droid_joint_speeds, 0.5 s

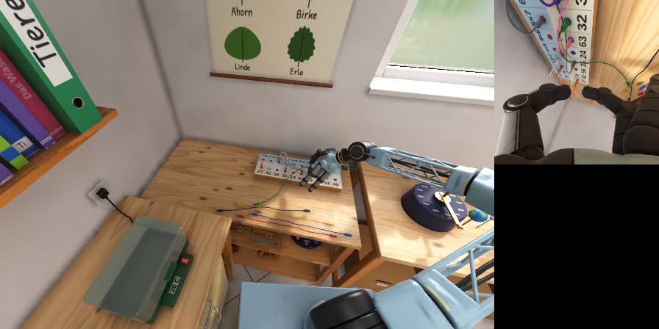R joints 71 75 75 111 118 -32 37, 752 -78 188, 41 51 -75, -91 30 -29, 18, tips 0 -22 158, 30 125 157, 0 19 160, -30 124 157. Torso joints 560. Base. Camera 20 207 933, 70 4 -72, 5 -100 0

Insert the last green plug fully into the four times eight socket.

[-0.33, -0.02, 0.08, 0.01, 0.17, -0.48, -0.22, 0.88, 0.000, 0.000, 0.000, 0.000, 0.000, 0.000, 0.000, 0.000, 0.000, 0.000, 0.000, 0.000, 0.001, 0.000, 0.000, 0.000]
